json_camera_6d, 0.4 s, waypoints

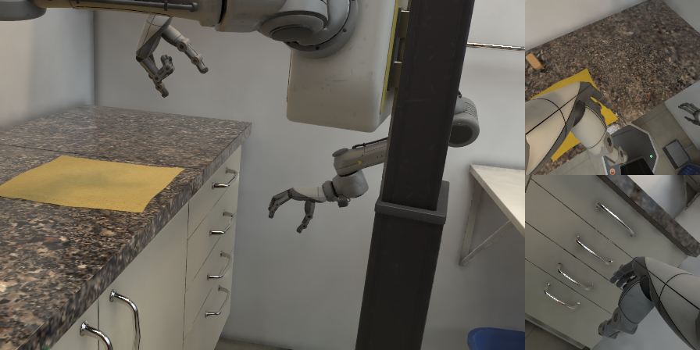R 72 140 1596, -48 82 32, -86 -51 0, 80, tips 11 3 134, 25 99 135, 6 99 135, -12 100 131. L -165 -199 1085, 55 73 40, 83 -41 -38, 60, tips 10 1 134, 17 -103 136, 7 -47 80, -11 -44 71. Base. Camera 742, 8 -96 -28
{"right": {"position": [0.072, 0.140, 1.596], "rotation": [-0.159, 0.272, -0.949, -0.862, -0.507, -0.001], "gripper": 0.080, "thumb": [0.011, 0.003, 0.134], "index": [0.025, 0.099, 0.135], "middle": [0.006, 0.099, 0.135], "ring": [-0.012, 0.100, 0.131]}, "left": {"position": [-0.165, -0.199, 1.085], "rotation": [0.114, -0.538, 0.835, 0.828, -0.413, -0.379], "gripper": 0.060, "thumb": [0.010, 0.001, 0.134], "index": [0.017, -0.103, 0.136], "middle": [0.007, -0.047, 0.080], "ring": [-0.011, -0.044, 0.071]}, "base": [0.000, 0.000, 0.000]}

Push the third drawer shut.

{"right": {"position": [0.088, 0.110, 1.569], "rotation": [-0.158, 0.271, -0.950, -0.861, -0.509, -0.002], "gripper": 0.080, "thumb": [0.011, 0.004, 0.134], "index": [0.025, 0.099, 0.135], "middle": [0.006, 0.099, 0.135], "ring": [-0.011, 0.100, 0.131]}, "left": {"position": [-0.165, -0.199, 1.085], "rotation": [0.113, -0.539, 0.835, 0.828, -0.413, -0.379], "gripper": 0.061, "thumb": [0.010, 0.001, 0.134], "index": [0.016, -0.103, 0.135], "middle": [0.007, -0.048, 0.080], "ring": [-0.011, -0.044, 0.072]}, "base": [0.000, 0.000, 0.000]}
